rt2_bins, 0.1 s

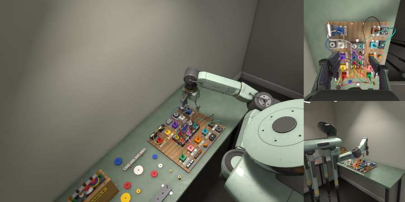R 613 -201 197, 0 0 -100, -100 1 0, 80. Base. Camera 157 437 1129, 53 -42 -73, -72 -68 -14

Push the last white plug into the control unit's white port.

1 128 128 128 128 128 128 86 128 128 128
